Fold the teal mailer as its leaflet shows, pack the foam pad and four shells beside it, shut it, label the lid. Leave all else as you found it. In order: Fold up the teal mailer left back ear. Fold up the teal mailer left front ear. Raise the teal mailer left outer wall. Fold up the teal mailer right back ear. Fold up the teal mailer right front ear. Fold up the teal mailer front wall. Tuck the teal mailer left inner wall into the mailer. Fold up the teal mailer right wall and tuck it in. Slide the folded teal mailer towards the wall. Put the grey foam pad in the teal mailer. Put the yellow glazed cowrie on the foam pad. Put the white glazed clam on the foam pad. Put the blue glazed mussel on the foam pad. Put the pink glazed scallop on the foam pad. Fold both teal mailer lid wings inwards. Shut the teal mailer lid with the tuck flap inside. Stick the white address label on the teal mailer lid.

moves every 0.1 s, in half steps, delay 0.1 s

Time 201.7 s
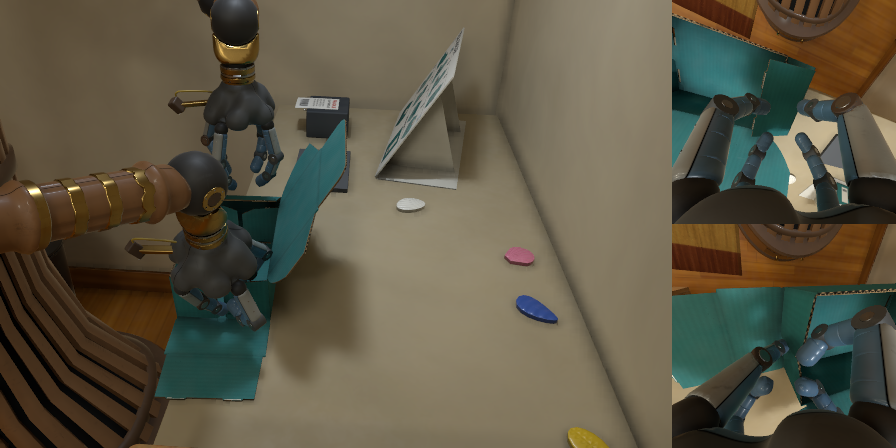C532 R459661445501595531570477567016t500498680i533500631m501533631r466500633e387567353 L460635511500600500408500539057t500539679i539500679m500462679r461500679e437580612

L490484485500420500500e470550461
Rt500501499m494506509 L490484485500422500500e473544460
Rm494506510 L489488487500436500500e493516477
Rt500502500i504498506 L494492491501454498500e516484496
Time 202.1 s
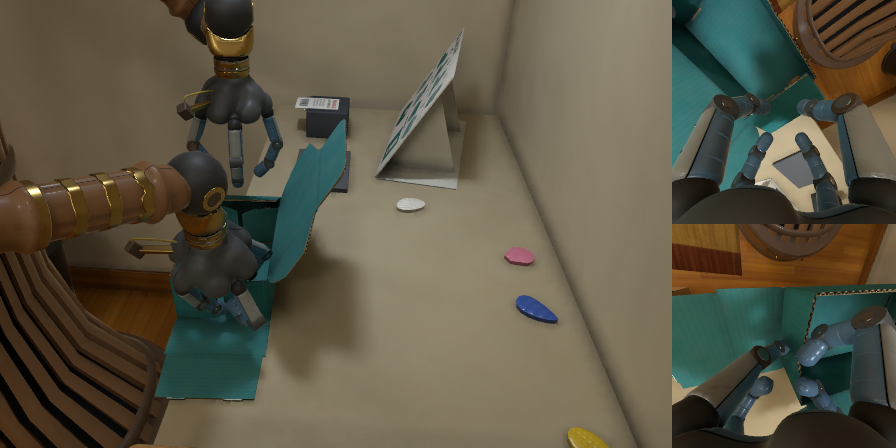C532 R459661445501595531570477567015t500499679i533500631m501533631r466500633e387567353 L458631508500600500402499479058t500539679i539500679m500461679r461500679e430590604

Ri504498507m494506510 L498496496501474498500e520480502
Rt500502499 L498498499
Rt500504497
hold
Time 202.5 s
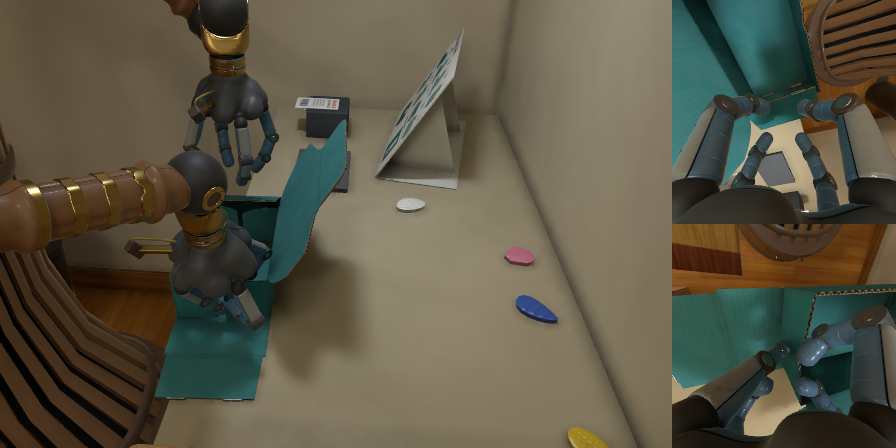C532 R459661445501595531570477567014t500500679i534500631m501534631r466500633e387566353 L457630506500600500409501458058t500539679i539500679m500461679r461500679e433588603

Rt500500499i504498507 L499500502t500499500
Rt500499501m493506510 Lt500490501i499500502m500501502r501500502
Rt500498501 Lt500471500i504498508m500504505r496499508
Ri505497507 Lt500448490i494496508m499503510r506498508
